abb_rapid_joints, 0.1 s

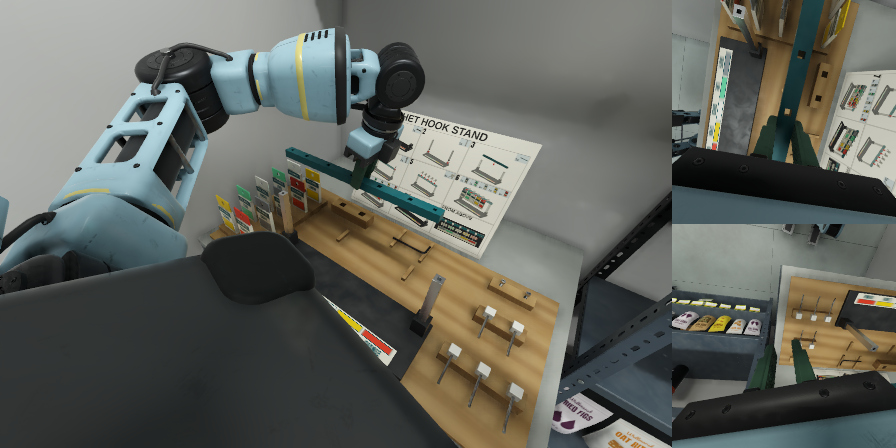R joints 126 30 -82 113 -79 93 -126, 414 -75 1143, 15 9 -98, -52 85 0, 22. L joints 135 60 -108 101 93 -103 -40, 468 406 1092, -4 26 -97, 98 20 1, 21. Torso joints 464. Base. Head 51 41. Camera 129 66 1389, 47 58 -66, 78 -63 0
T_ROB_R: MoveAbsJ [125.7,30.0,-82.3,113.4,-78.5,92.8,-126.5], vmax, fine, tool0;
T_ROB_R: g_MoveTo 22.3;
T_ROB_L: MoveAbsJ [134.5,59.8,-107.9,101.1,92.8,-102.9,-40.4], vmax, fine, tool0;
T_ROB_L: g_MoveTo 21.4;
Set_torso [463.8];
Set_base [0.0,0.0,0.0];
Set_head [51.3,41.5];

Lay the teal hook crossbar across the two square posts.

T_ROB_R: MoveAbsJ [125.6,30.1,-82.4,113.5,-78.6,92.8,-126.5], vmax, fine, tool0;
T_ROB_L: MoveAbsJ [135.9,60.4,-107.9,109.9,95.9,-103.4,-32.1], vmax, fine, tool0;
T_ROB_L: g_MoveTo 0.0;
Set_base [-0.2,0.0,0.0];
Set_head [51.2,41.5];
